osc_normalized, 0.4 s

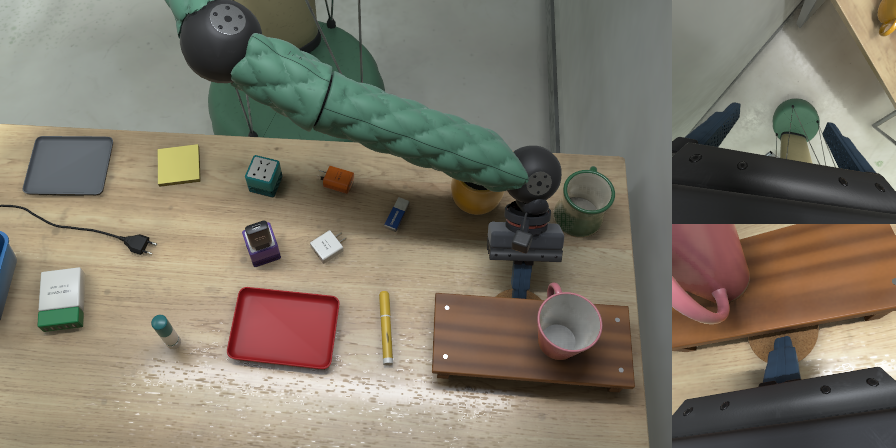R 1046 -37 20, 55 -33 -77, -52 -86 0, 0. L 579 275 345, 0 0 -100, 0 -100 0, 110. Camera 1362 -470 1207, -43 17 -89, 46 88 -5

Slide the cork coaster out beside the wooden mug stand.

[-0.044, 0.034, -0.007, 0.079, 0.113, -0.002, 1.00, 0.002, -0.001, 0.000, 0.000, 0.000, 0.000, -1.00]
